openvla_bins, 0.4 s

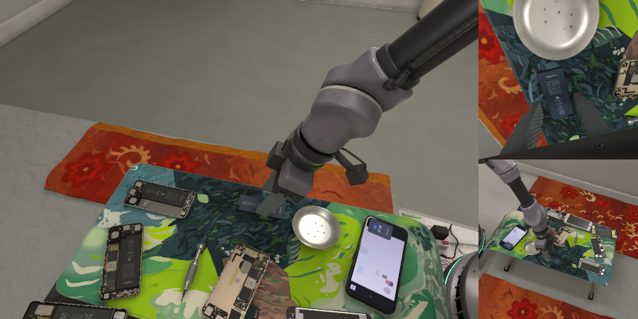R 54 74 575, -33 56 76, -26 72 -64, 46. Camera 941, 0 -66 -75

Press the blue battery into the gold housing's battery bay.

128 128 129 128 127 127 108
